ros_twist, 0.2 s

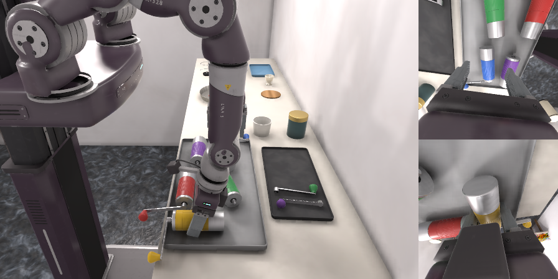R 312 -216 22, -30 0 -95, 2 -100 0, 50. L 389 35 133, -1 0 -100, -100 3 1, 79. Base. Camera 372 -751 576, -4 86 -51, 100 4 -1

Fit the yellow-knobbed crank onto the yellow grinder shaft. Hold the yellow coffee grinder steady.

right_twist: {linear: {x: 0.000, y: 0.000, z: 0.000}, angular: {x: 0.00, y: 0.00, z: 0.00}}
right_gripper: {position: 0.040}
left_twist: {linear: {x: 0.020, y: 0.013, z: -0.049}, angular: {x: 0.02, y: -0.02, z: 0.92}}
left_gripper: {position: 0.079}
cmd_vel: {linear: {x: 0.000, y: 0.000}, angular: {z: 0.00}}
